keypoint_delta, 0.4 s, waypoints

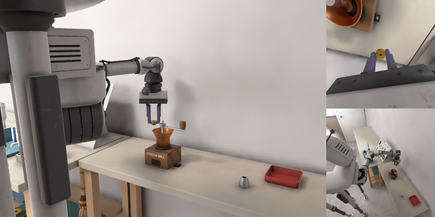R -41 293 1117, 0 100 0, -100 0 8, 27. Base. Camera 425, 0 21 98, 100 1 0

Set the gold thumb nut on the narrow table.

R499583504472501496527501501 B500500500
